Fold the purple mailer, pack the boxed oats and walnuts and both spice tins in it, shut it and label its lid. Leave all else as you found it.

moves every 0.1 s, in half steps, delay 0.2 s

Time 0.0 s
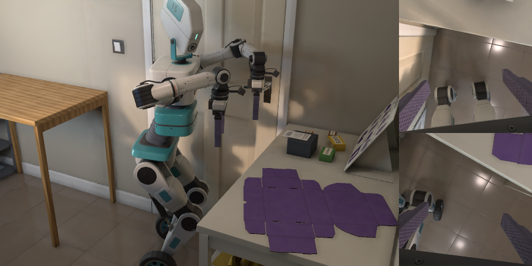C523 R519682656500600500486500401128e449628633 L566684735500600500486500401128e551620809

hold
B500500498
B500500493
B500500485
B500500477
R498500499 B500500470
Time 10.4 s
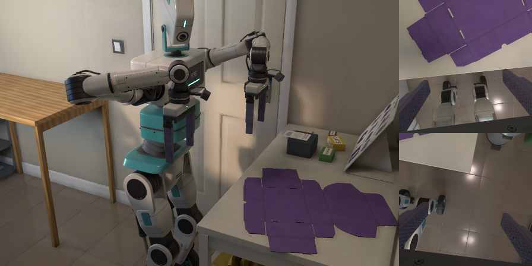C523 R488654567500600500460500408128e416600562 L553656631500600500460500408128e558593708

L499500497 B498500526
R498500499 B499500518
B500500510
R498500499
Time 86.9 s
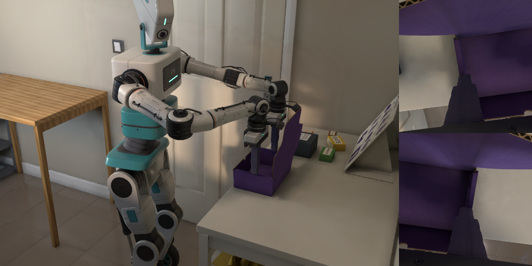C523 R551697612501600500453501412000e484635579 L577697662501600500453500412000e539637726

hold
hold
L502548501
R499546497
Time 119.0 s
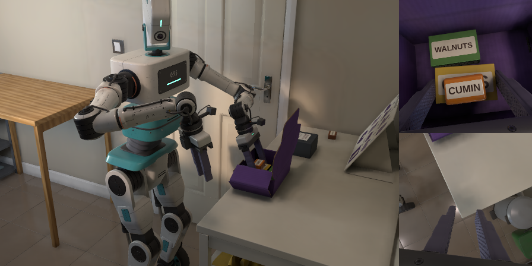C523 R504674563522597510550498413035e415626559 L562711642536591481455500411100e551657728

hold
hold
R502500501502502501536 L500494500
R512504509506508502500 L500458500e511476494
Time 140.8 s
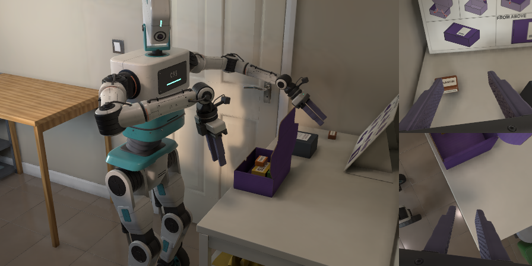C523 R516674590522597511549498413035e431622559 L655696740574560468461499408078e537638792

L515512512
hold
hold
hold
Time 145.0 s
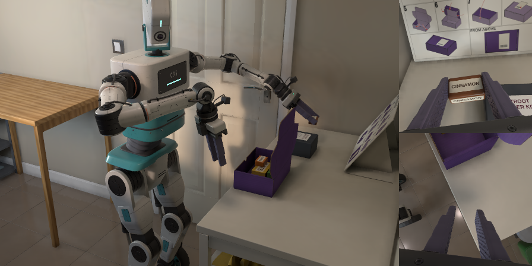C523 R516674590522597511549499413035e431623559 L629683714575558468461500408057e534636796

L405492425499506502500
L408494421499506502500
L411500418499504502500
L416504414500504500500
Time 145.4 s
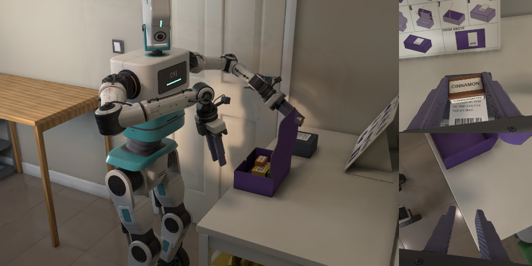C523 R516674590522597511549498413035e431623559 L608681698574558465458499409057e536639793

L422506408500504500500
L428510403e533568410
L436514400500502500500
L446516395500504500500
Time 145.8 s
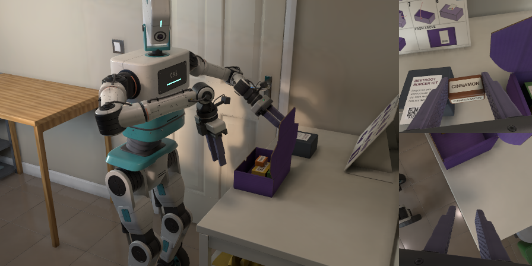C523 R516674590522597511549498413035e431622559 L589682675573558464456499410057e543654777

L455520390
L460520388501502498500e505542377
L467520386e499530380
L473520393e493522390
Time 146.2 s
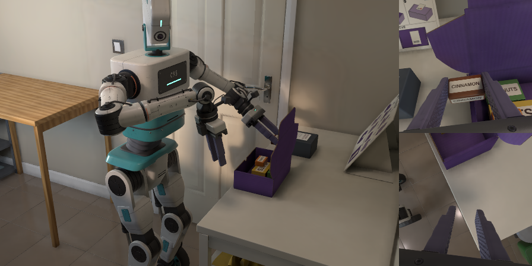C523 R516674590522597511549498413035e431622559 L581686654573558463455500411057e546666751

Re498494499 L483512433e493512435
hold
L500500500498502499500
hold
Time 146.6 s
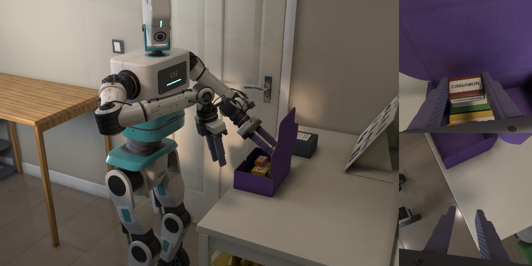C523 R516674590522597511549498413035e431622559 L577688639573558463455500411057e545669735

L500500500
hold
hold
L501498503
hold
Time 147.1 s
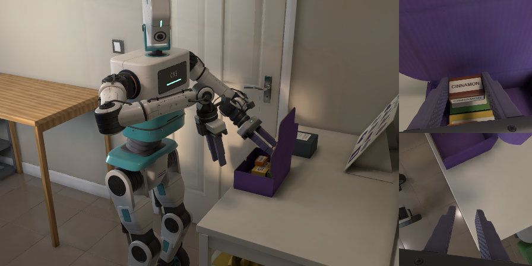C523 R516674590522597511549498413035e431622559 L577689639573557462454500411057e545669736

hold
hold
L505542498
L510582495
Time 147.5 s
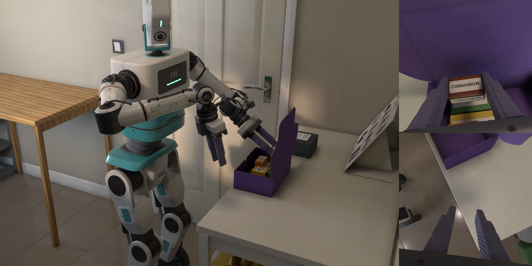C523 R516674590522597511549498413035e431622559 L577688640573557462454500411057e545669736

L507578498
L502550501500500500510e491510507
L498524499500500500509
hold
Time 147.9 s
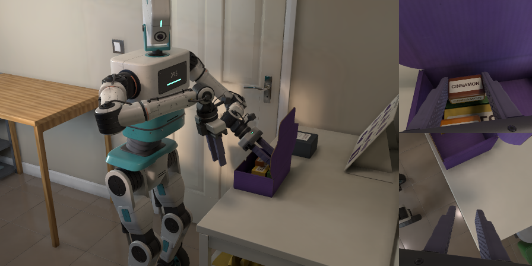C523 R516674590522597511549498413035e431622559 L578704639573557463455500411057e542673738

hold
L500500500
hold
R507498498501498498500 L502496501
R541494494510484491500 L500472500
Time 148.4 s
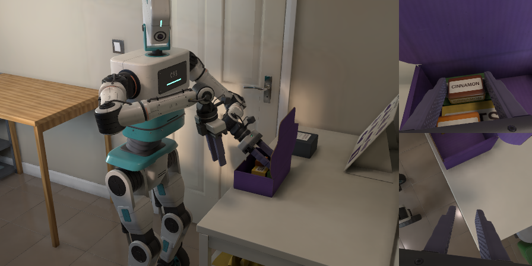C523 R516674590522597511549498413035e431622559 L578704639573557462454500411066e541673738

R577488489519470484500 L500448500
R592486484523466479500 L500436500
R594484485523466479500 L500438504502502501494
R584486488521468480500 L502454529504514501500e521472540
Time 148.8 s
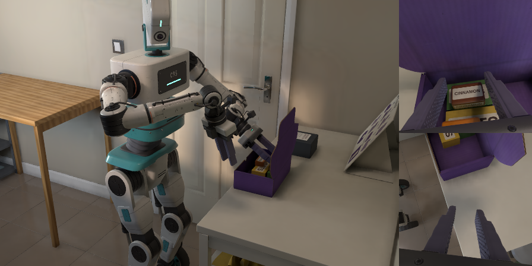C523 R530672588528592527564503423035e438624560 L578694639573557462454500411066e543671737

R576488491518472481500 L502472556504524501500e522464592
R568488492515476482500 L504480568504530501500
R562488490515478484500 L503482565506532502500
R557492490512480485500 L505482560506530502494
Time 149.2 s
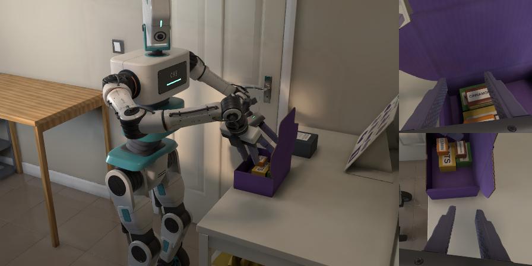C523 R549669585532581549581503442035e453628566 L579686651564559451438502421060e547663753

R553494491511482489500 L505484558506528502500
R533494493507488492500 L511482560506534502494
R511498498 L517478562507542505500
L521474555507542505494
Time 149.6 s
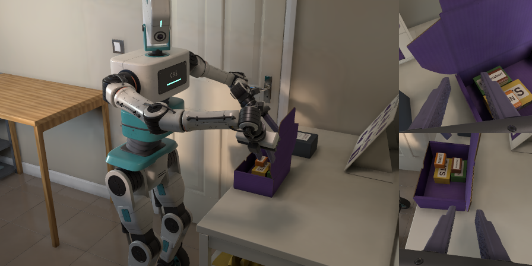C523 R558667584531575559588502452035e469626575 L580683662552562441423504436048e545650777

L524476544506540502500
L526482534506536502494
L525484525506534502500
L525484518506534502500
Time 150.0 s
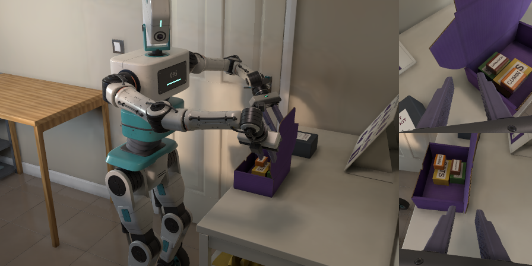C523 R558667584531575558588501452035e469626575 L586677674529566431407504464036e540636790

L527484515506536502500
L533484504507542503500
L541482494507550503500
L540478485507554503500
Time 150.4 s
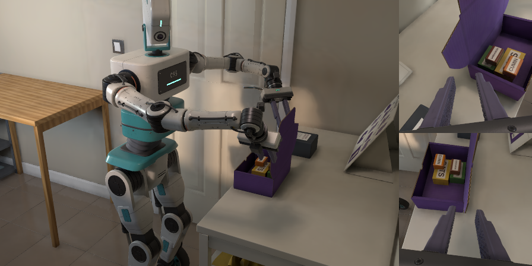C523 R558667584532575558587501452035e469626575 L592674676511570429401504489036e543636786

L536478484509552504500
L532480484510548502500
L528484483508544501500
L520488486506532500500
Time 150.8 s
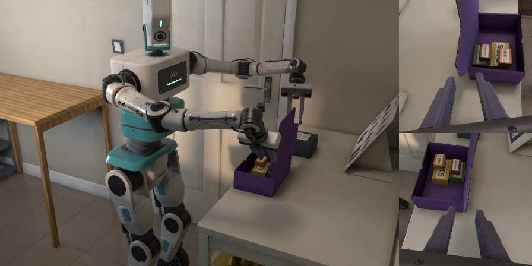C523 R558667583531575558587501451035e468626575 L600669673481573435404500529036e556637763

L508496495504514500500
hold
hold
hold
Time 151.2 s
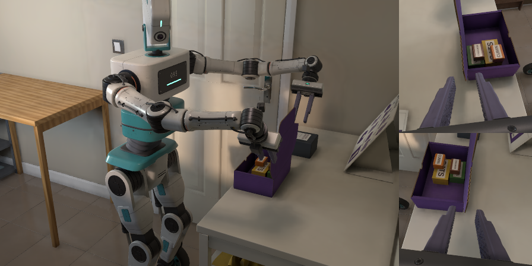C523 R558667583531575558587501452035e468626575 L602667671471575440410499543036e559633750

hold
hold
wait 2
R511522517500500500497 L493524480500500500496
R520544536 L485546462500500500494e500518489
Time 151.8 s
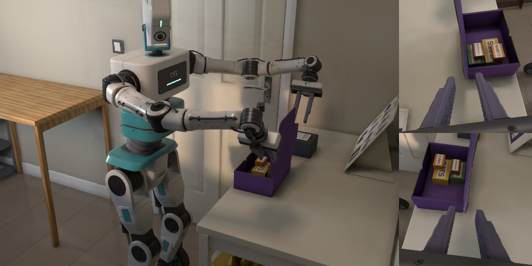C523 R558667583531575558587501452035e469626575 L602667671471575440409499542036e559633750

R525554542501500503500 L481554456501500503500e499518487
R522548538 L483550461
R513530522 L490530477
R503510508500500500468 L497510492500500500470
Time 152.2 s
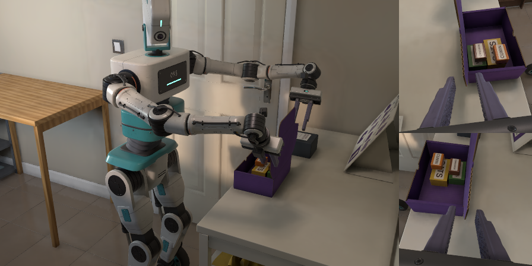C523 R562678591530575559588503452032e471632578 L599678663470575441409498542030e559637747

R500500500
hold
hold
R500500500499502497500 L499500502501498498500
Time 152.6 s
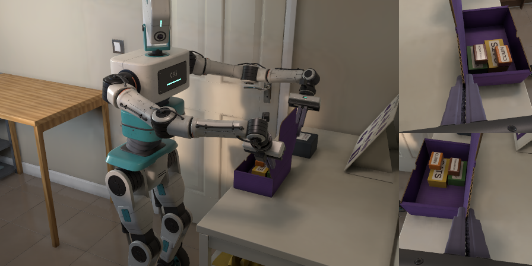C523 R563679592530575559588503452002e472632578 L598679661470575441409498542002e559638746

R495500502497514497500e452508464 L495500502499486497500
R489500506498528495500 L488500504498474495500
R483502511498534495500 L483500506498466495500
R482502512498538493500 L480502507498462495500
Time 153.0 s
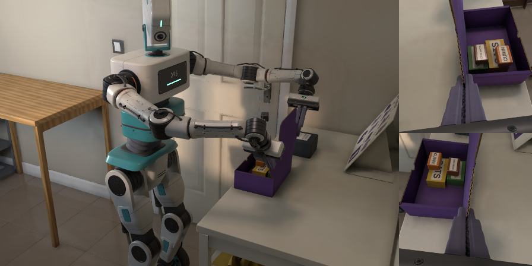C523 R562679593538575554582500443002e463634572 L597679662479575437406501533002e557640755

R482502514498542493500 L480502507496458494500
R483504515498544493500 L479502505495456496500
R485504516500542494500 L478504502495456496500
R485504518500542494500 L478504502495458496500
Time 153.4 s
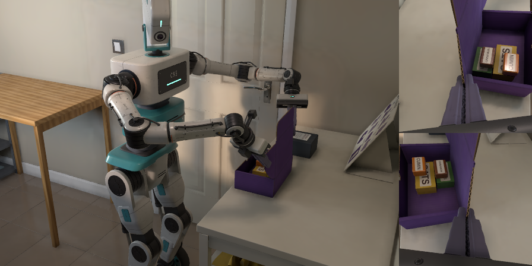C523 R559679596555573540563495423002e445636564 L593679663500573432400506506002e551641772

R486504518500542494500 L478504502494460498500
R489506517500540494500 L481504499494460498500
R492506516503538493500 L482506497494460498500
R493506519503538493500e505516504 L482506497494462498500
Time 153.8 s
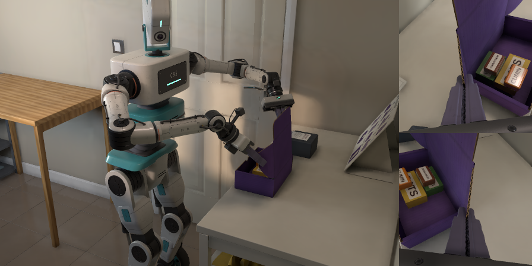C523 R555680600571568517531491405002e437636562 L588680663528568432405509470002e547640780

R493508519503540493500 L481506495492460499500
R495510524504548491500 L480508490490450498500
R498512527505558487500 L477510487486442497500
R500512528508562484500 L479512483482438497500
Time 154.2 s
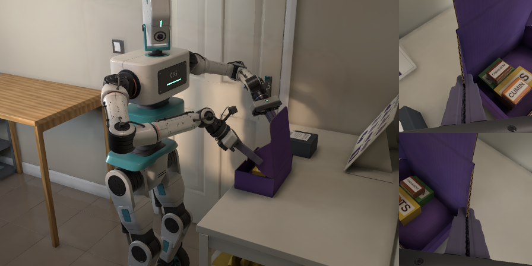C523 R554681604578562492497491400002e441643564 L583681662552562441421508439002e546648776

R501514526506558479500 L479514483479442494500e497578402
R498520523502544473500 L480520490476456484500
R492526516496528466500e516556543 L482524497477474476500
R487530512487512463500e488548525 L483530504478488468500
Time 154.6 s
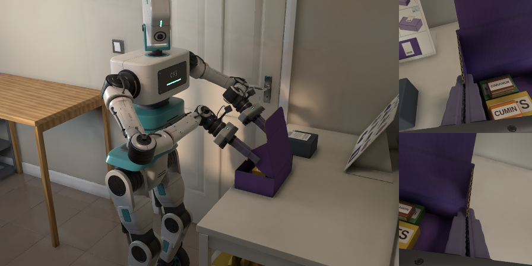C523 R553683610578551463458498409002e456658577 L579683659576551459452501412002e545665757

R484534507481504460500e473546520 L484534507478498462500
R485538505480500458500e472546521 L486538508480500458500
R490532505481500465500e483538521 L489532506482500463500
R494518504492500482500 L494518504492500482500
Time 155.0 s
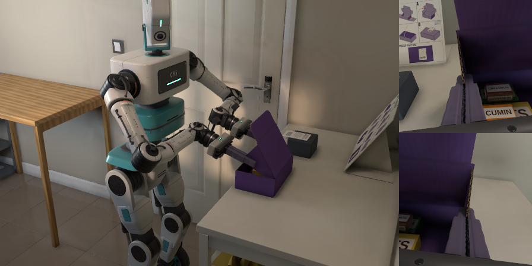C523 R550689612586520452451503413002e451669582 L575689660589520458458496409002e536675760

hold
hold
L500502500
R500502500501500503512
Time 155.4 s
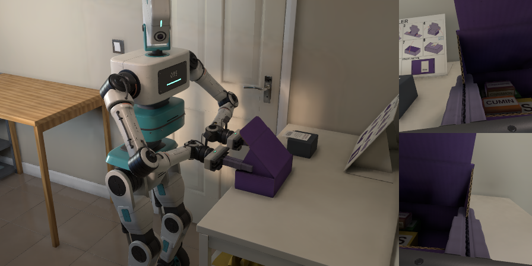C523 R549692613587505451451504413002e451672584 L574692661590506458458496409002e534677760

hold
hold
hold
R500500500500500500500
hold
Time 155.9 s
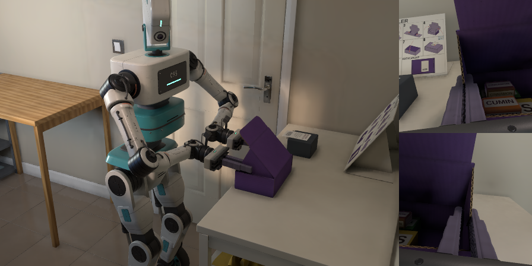C523 R549693613587506451451504413014e451672584 L574692661590506458458496409002e534677760

R484498509
R442496533
R415494525501498503496e465508491
R423490466502496505500e440472449
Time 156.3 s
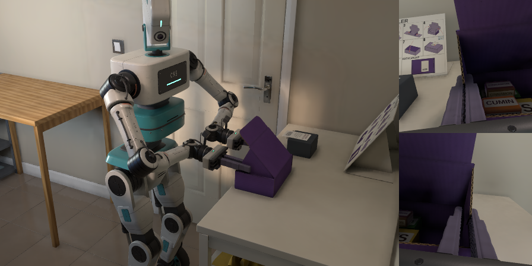C523 R544692616587506452451503413014e448673585 L574692661590506458458496409002e534677760

R458484419503492514493e428434421
R501476425506484530500e445408421
R525466452507478542489e468398434
R523462473507478542500e479402449
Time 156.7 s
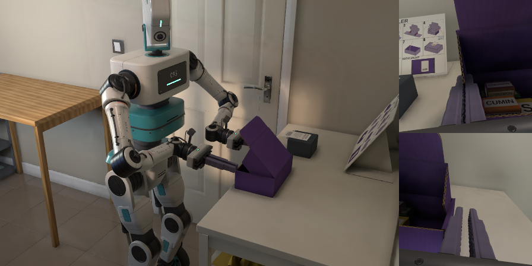C523 R535688604589523460460499409000e436661571 L574692661590506458458496409002e534676760

R515462484508478540500e485406462
R508464490508478540500e488406470
R504464495508480540500e493416478
R500464500509480538500e497424486
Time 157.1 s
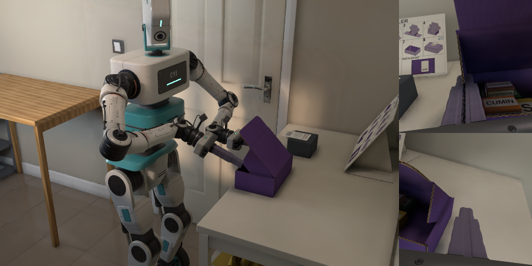C523 R538680601584547475475495403000e432640561 L574692661590506458458496409002e534676760

R495462507509480538500
R492452514509480538500
R491438524509480538500
R490428537509480538500
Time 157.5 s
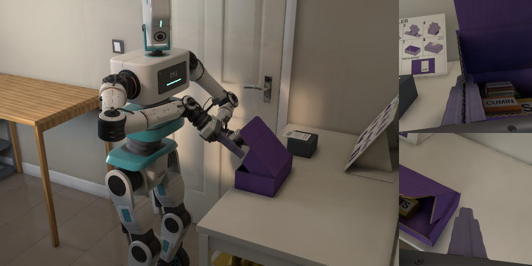C523 R537669602568573492493496400000e433624559 L574692661590506458458496409002e534677760

R496426550507482537500
R506434569507482533500
R521454585507486526500
R540482595504492517500e598464551
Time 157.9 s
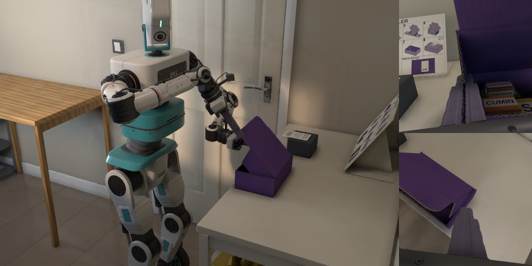C523 R538653615548587505507502400000e446611564 L574692661590506458458496409002e534677760

R553506600501496509500e597474559
R556520594500498504500
R546530580501498503500
R528544556
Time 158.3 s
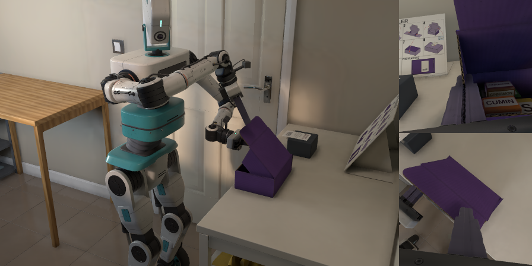C523 R547653634541591507510503401000e467605576 L574692661590506458458496409002e534677760

R508554535500500496500
R485556522497500490500
R475560516496500488500
R484570509494500487500e494526489
